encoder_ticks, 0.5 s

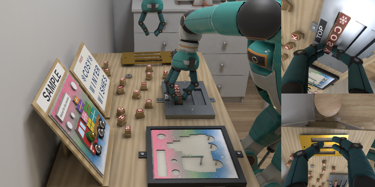R joints 100 97 -65 112 104 -91 -133, 450 -352 953, 1 0 -100, -100 10 -1, 21, tips 0 -20 146, 12 18 147, -12 19 147. L joints 127 52 -96 115 -88 80 -80, 459 88 886, 17 15 -97, -97 -16 -19, 18, tips 0 18 145, 12 -17 145, -12 -18 147. Torso joints 398. Base. Camera 759 965 1408, -17 -86 -49, -98 20 -1
3191,3148,1308,3326,3233,1010,532,21,0,-20,146,12,18,147,-12,19,147,3497,2637,961,3358,1042,2958,1132,18,0,18,145,12,-17,145,-12,-18,147,398,0,0,2048

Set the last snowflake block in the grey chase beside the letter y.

3195,3150,1310,3326,3235,1006,533,22,0,-20,146,12,18,147,-12,19,147,3561,2667,984,3333,1123,2992,1160,20,0,20,145,12,-18,147,-12,-18,147,396,0,0,2048
